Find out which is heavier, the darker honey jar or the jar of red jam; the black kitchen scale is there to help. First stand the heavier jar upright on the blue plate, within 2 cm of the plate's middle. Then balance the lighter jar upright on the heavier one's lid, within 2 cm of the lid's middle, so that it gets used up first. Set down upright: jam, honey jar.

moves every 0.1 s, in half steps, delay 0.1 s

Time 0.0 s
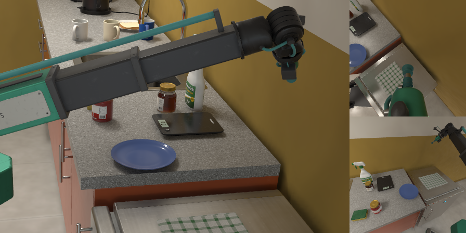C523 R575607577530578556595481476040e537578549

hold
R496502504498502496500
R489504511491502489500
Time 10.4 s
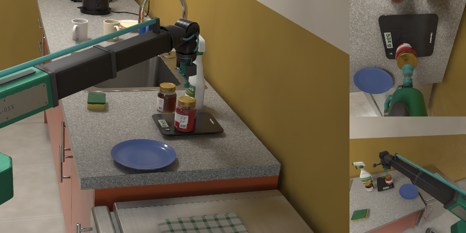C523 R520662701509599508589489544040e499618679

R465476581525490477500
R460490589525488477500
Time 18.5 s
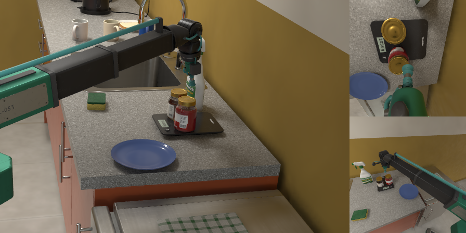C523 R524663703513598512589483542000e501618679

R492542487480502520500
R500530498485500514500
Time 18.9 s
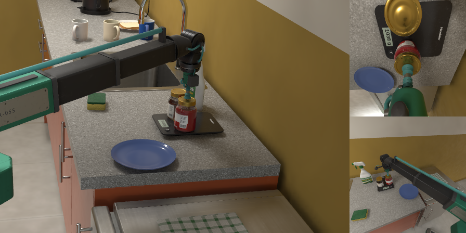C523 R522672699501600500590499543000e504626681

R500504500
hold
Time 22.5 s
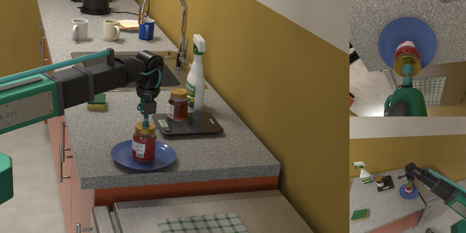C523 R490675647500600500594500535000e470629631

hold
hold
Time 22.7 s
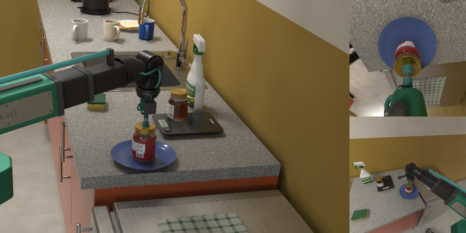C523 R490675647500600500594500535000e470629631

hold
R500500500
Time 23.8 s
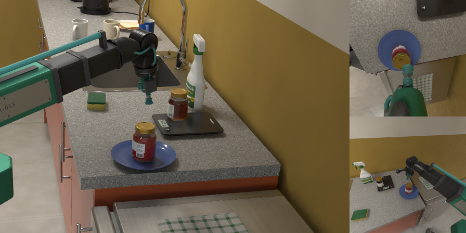C523 R492657654516598514591480536040e466615631

R532482599523492473500
R532494599524492477500
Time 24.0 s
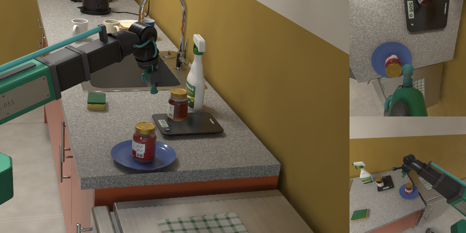C523 R495653664525594523588468536040e465613637

R534498601524492477500
R534502603520492482500
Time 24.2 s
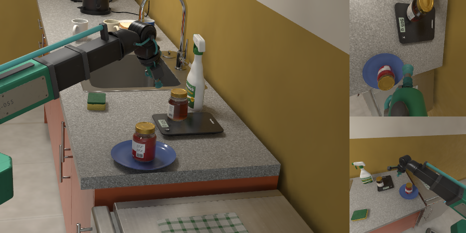C523 R498652672531591529584460536040e466614642

R532506603513494488500
R534508601504494496500
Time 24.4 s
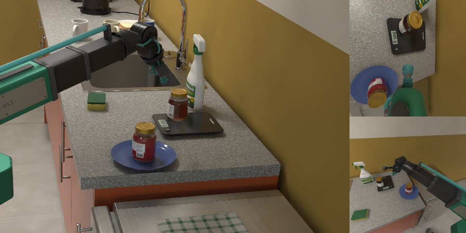C523 R501652683537585538580450534040e467616650

R534512599495494505500
R529518589485494514500
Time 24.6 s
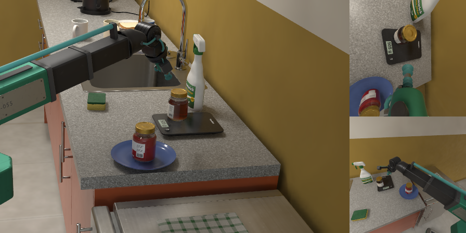C523 R506653697538583541577447535040e471617659

R525520574478496521500
R516518554478496521500
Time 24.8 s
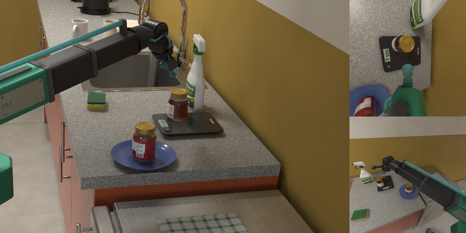C523 R509655705535585539578450538040e477617671

R510512533482498516500
R506508515485500512500
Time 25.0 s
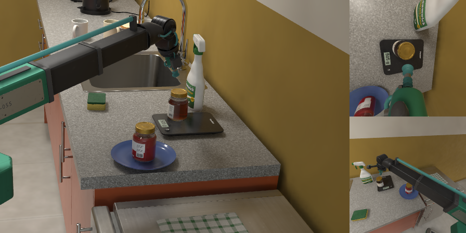C523 R511657714526592531581462544040e483617680

hold
hold
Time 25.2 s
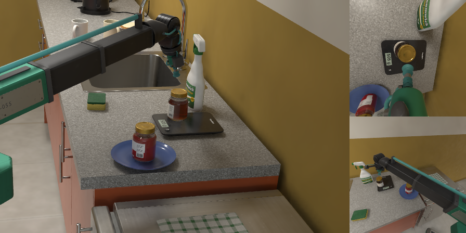C523 R512658716522594525583469546040e486616685

hold
hold
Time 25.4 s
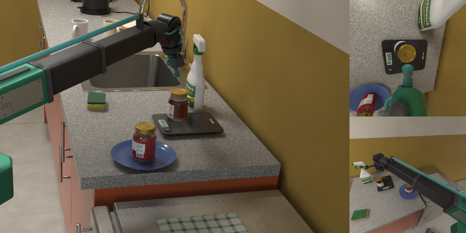C523 R512659716521595524583469546040e486616685

R502506504500500500460
R505514507
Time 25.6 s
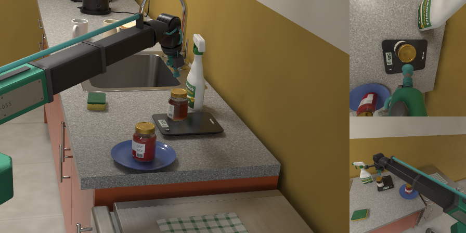C523 R512658716521595525583469546040e486616685

R510526513495500505500
R514538516487500512500
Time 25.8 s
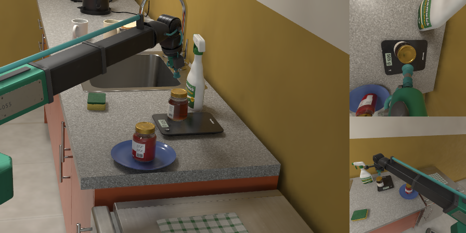C523 R512659717521595524583469546040e486617686

R514548516480500518500
R511548511476500521500
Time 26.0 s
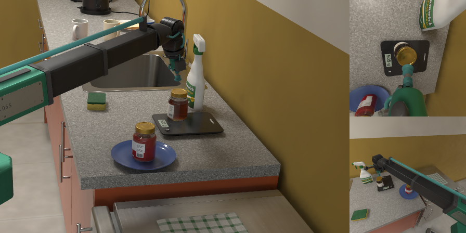C523 R514664719517596520584475548000e490620690

R507538505474498521500
R502528502476498521500
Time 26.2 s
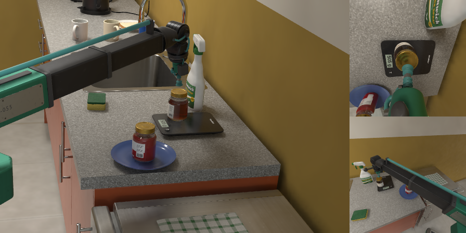C523 R515668720512598514586483549000e495624695

R500520500485500514500
R500514500
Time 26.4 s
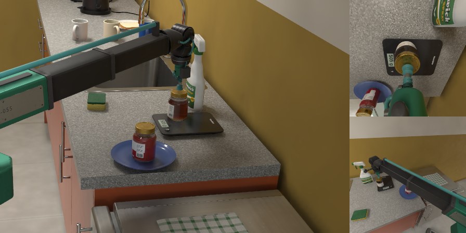C523 R516672720504600504586495551000e499626700

R498506498
hold
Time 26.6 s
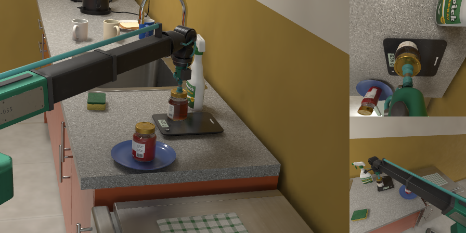C523 R516674720500600500586500551000e500628701

hold
R500496500
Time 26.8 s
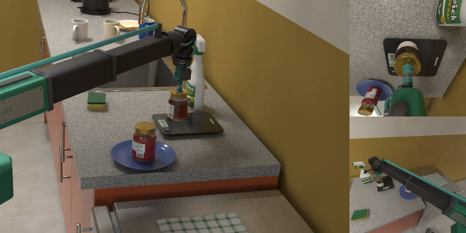C523 R516674720500600500586500551000e500628701

R500484500
R500462500
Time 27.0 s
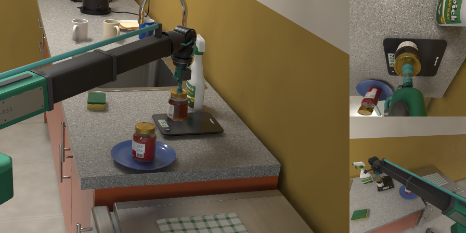C523 R516674720500600500586500551000e500628701

R498448498
R498450498
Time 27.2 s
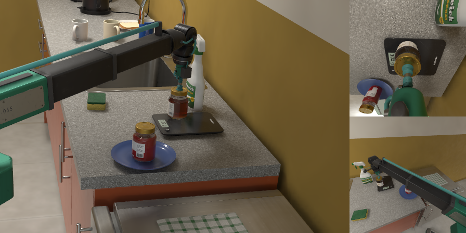C523 R516671720500600500586500551000e500625701

R500466500
R500482500
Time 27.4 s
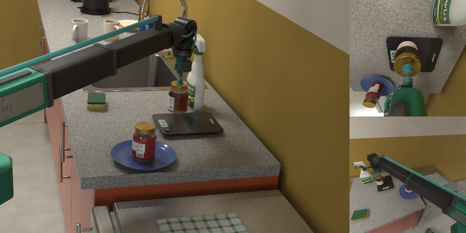C523 R515666720500600500586500551000e500620701

hold
hold
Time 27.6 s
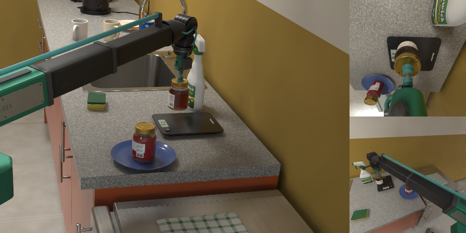C523 R516664720500600500586500551000e500619701

hold
R497492492
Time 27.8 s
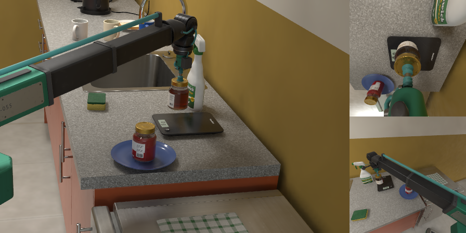C523 R515664720500600500586500551000e499618701

R494486483
R488474465500502500500
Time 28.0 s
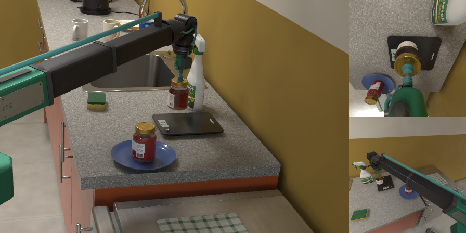C523 R515664720500600500586500551000e499618701

R482464450500504500500
R476456432500504500500
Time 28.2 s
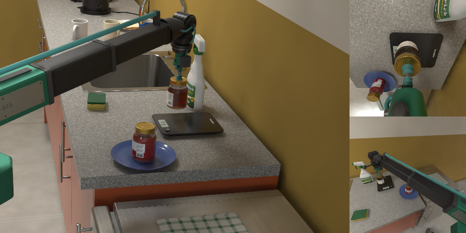C523 R514662717500600500587500550000e498616698

R471450421500504500500
R468446413500504500500
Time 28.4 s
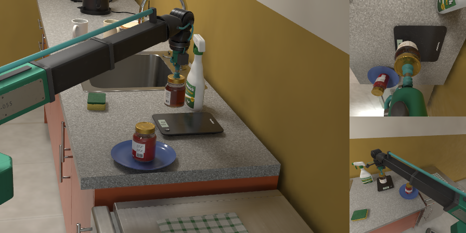C523 R511656707500600500588500548000e496613691

R469450411500504500500
R469452407500506500500
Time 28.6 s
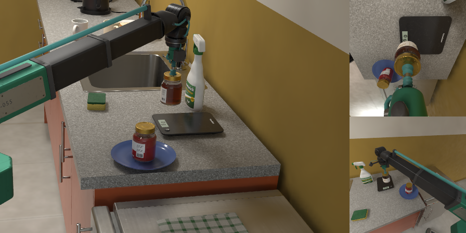C523 R508651698500600500588500547000e492608682

R467458407500506500500
R465464405500506500500
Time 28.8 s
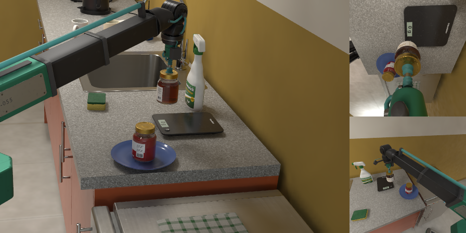C523 R504646688500600501589500545000e488604672

R467472405498506500500
R465480403498508500500
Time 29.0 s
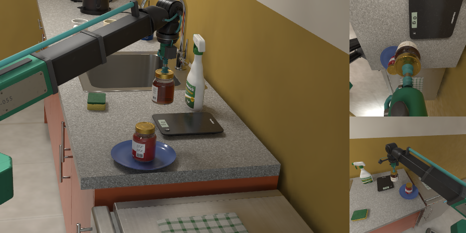C523 R500643678500600501590500543000e484601662

R464490401500508500500
R465498403500508500500
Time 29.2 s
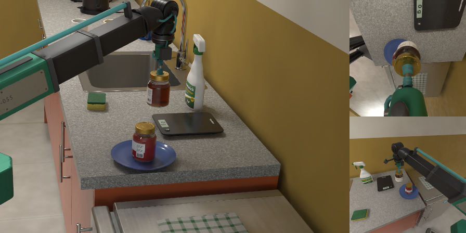C523 R498641670500600500591500541000e480599653

R467508407500508500500
R475520426500506500500
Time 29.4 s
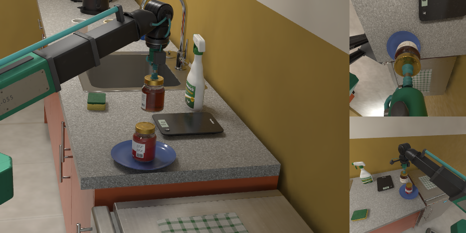C523 R494641659500600500592500538000e476600643

R482530448500504500500
R491530475
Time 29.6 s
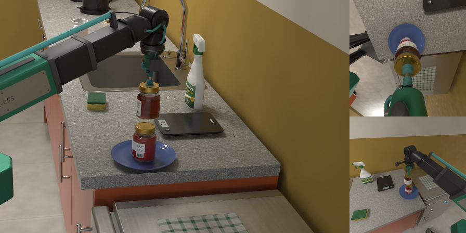C523 R490645649500600500593500536000e472602634

R497526490
R500520498
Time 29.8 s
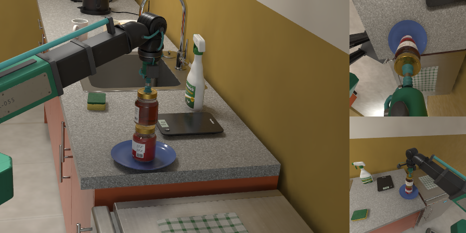C523 R490648647500600500594500535000e471606631

R500514500
R500506500
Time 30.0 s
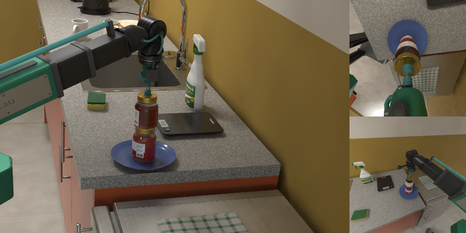C523 R490650647500600500594500535000e471608631

hold
hold
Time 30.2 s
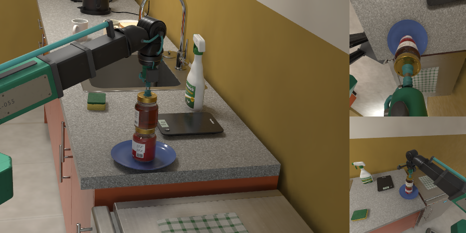C523 R490650647500600500594500535000e471608631

R498506500500500500530
hold
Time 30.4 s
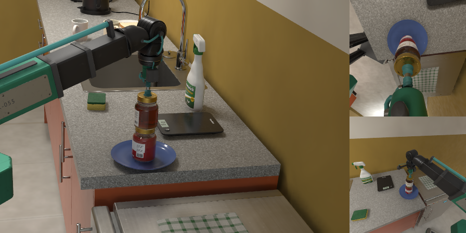C523 R490651647500600500594500535000e471608631

R500506500
hold
